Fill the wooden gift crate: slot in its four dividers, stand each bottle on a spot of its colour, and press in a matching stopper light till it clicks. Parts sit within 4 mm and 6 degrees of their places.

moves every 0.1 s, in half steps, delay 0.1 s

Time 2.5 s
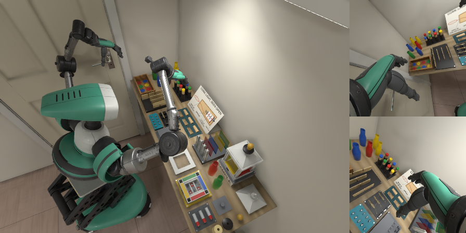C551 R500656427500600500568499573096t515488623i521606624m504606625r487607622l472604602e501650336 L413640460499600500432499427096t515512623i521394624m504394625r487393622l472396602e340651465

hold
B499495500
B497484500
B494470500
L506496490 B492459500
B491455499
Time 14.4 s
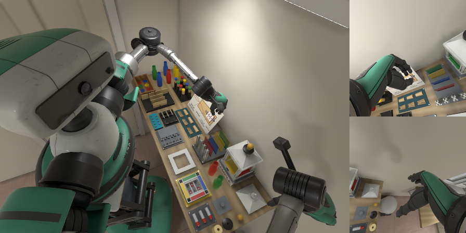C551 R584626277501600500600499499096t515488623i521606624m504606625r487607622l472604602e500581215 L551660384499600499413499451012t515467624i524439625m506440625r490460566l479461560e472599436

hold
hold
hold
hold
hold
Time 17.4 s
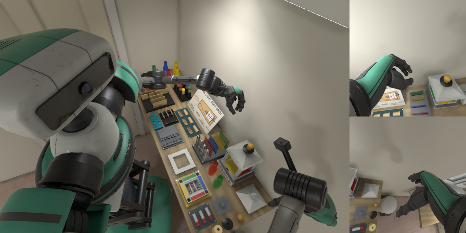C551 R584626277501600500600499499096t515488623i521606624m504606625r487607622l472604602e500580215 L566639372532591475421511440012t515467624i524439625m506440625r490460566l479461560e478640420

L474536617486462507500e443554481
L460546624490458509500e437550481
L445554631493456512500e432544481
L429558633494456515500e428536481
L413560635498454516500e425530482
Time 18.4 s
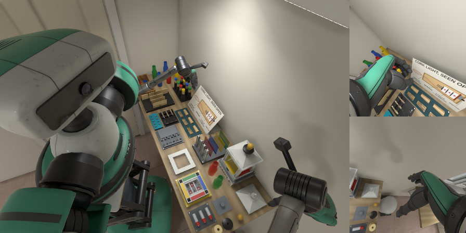C551 R584626277501600500600499499096t515488623i521606624m504606625r487607622l472604602e500581215 L525667441525596489490491401012t515467624i524439625m506440625r490460566l479461560e440661410

L367522584506462522500
L371514573507466520500e437488490
L377506562508468518500e441484491
L386500551508472516500e448486490
L399494541508476516500e456486491
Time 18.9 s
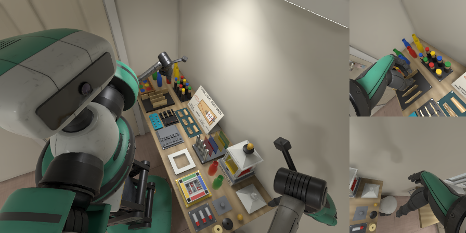C551 R584626277501600500600499499096t515488623i521606624m504606625r487607622l472604602e500581215 L486671464507600501526499403012t515467624i524439625m506440625r490460566l479461560e419659405

L414492532507480514500e464486492
L427490524506482511500e472488495
L443490518504486510500e478490495
L461492512501490507500e486492498
L477494508501494503500
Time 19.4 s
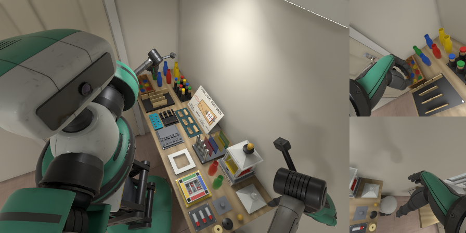C551 R584626277501600500600499499096t515488623i521606624m504606625r487607622l472604602e500580215 L467669471497600506540507409012t515467624i524439625m506440625r490460566l479461560e412656403

L490500503
hold
hold
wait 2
L500522500
L500548500502500501500
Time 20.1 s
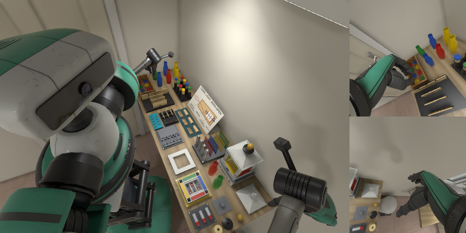C551 R584626277501600500600499499096t515488623i521606624m504606625r487607622l472604602e500580215 L466669471497600506541507409012t515467624i524439625m506440625r490460566l479461560e411656403

L500570500
L500584500e489510474
L500590500e491508475
L500588500e496510477
L501572498e501508481
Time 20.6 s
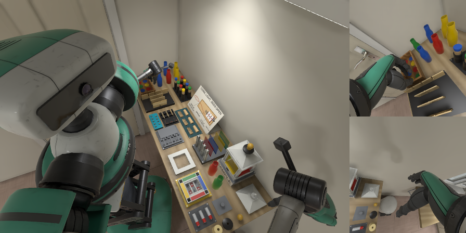C551 R584626277501600500600499499096t515488623i521606624m504606625r487607622l472604602e500581215 L466691471496600507541508409012t515467624i524439625m506440625r490460566l479461560e409659395

L501554498
L500526500
L500508500
hold
hold
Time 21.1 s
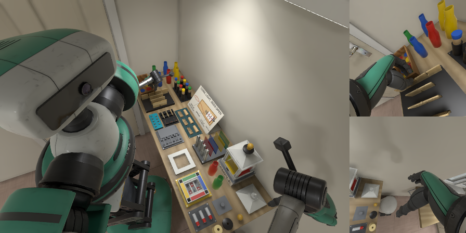C551 R584626277501600500600499499096t515488623i521606624m504606625r487607622l472604602e500581215 L466700471497600507541508409012t515467624i524439625m506440625r490460566l479461560e409660393

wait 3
L500516496
L499532493500502500500
L498536495
L499530497t500497500i500502500m500502500
L500520500t500495500i500504500m500504500
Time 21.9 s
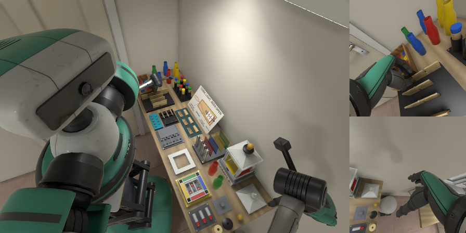C551 R584626277501600500600499499096t515488623i521606624m504606625r487607622l472604602e500581215 L466707470496600507540508409012t515467624i524439625m506440625r490460566l479461560e409661391

Lt500495500i500504500m500504500
Lt500495500i500505500m500505500
Lt500495500i500505500m500505500
Lt500495500i500505500m500505500
Lt500498500i500503500m500501500
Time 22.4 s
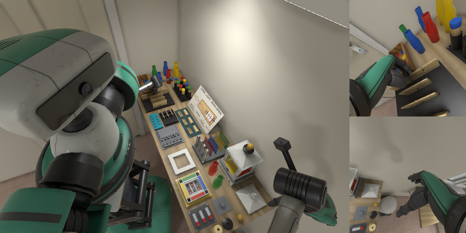C551 R584626277501600500600499499096t515488623i521606624m504606625r487607622l472604602e500580215 L466708470497600507540508409001t515461625i524445626m506446626r490460566l479461560e410661391

L500496500t502478491i498509496m499509495r500500498l500500499
L500474500t506459476i495518490m498518488r500500497l501500497
L499446502500502500500t509449462i493525485m498525482e489488511
L493430506501514498500t509452463r500500497e475478514
L487428512501524498500t508451464i492526486m497526482r500500497l501500497e464472509
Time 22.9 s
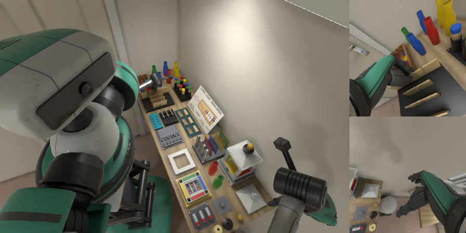C551 R584626277501600500600499499096t515488623i521606624m504606625r487607622l472604602e500580215 L466700471497600507538508408000t515458624i525447625m507446625r490460564l479461557e407659393

L482444517500532500500i492527485
L481464520502536501500t509452465r500500497
L481480520503536499500r500499497l500500498
L481484520503536499500
L481488520503536499500t509452464r500499497l500499498
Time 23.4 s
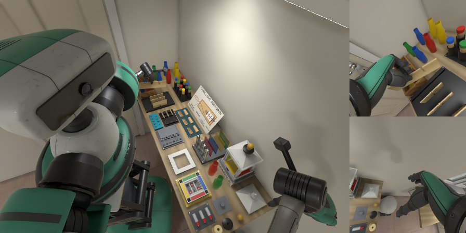C551 R584626277501600500600499499096t515488623i521606624m504606625r487607622l472604602e500581215 L461690475499600508512508401000t515458624i524447625m506446625r490460560l479461554e398652392

L481490520503536499500
L482494518500536500500e474474494
L482498518500536500500r500499499l500499499e482482491
L481500520503534499500e481480492
L479500520503534499500e484480498
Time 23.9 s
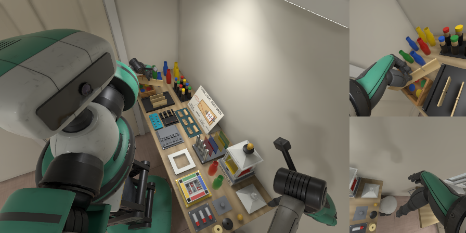C551 R584626277501600500600499499096t515488623i521606624m504606625r487607622l472604602e500580215 L456688481503600509474510404000t515458624i524447625m506446625r490459557l479459552e390643390

L479502520502536501500t509452465r499499499l500499499e491488501
L481502520503536499500e497494503
L482506518503536499500e500496506
L482508518502536501500e504500510
L481508520504536502500e510506513
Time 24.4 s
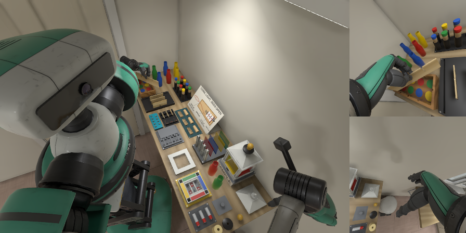C551 R584626277501600500600499499096t515488623i521606624m504606625r487607622l472604602e500581215 L451689486507599509444511418000t515458624i524447625m506446625r490458556l478458551e389641392

L481510520504536502500e516512515
L481510520502536501500e522518520
L484510519502536501500e527520524
L484510519504536502500e530516527
L482510518504536502500e526506532
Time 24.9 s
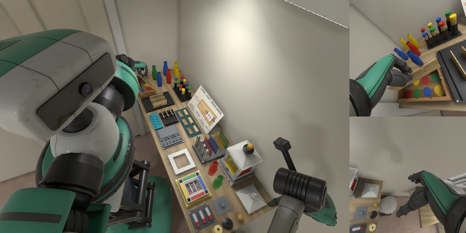C551 R584626277501600500600499499096t515488623i521606624m504606625r487607622l472604602e500581215 L447691491509599509422512439000t515458624i524447625m506446625r490458556l478458551e393645396

L485508516502530501500
L489506511502522501500
L495502507502512501500
hold
L500498500
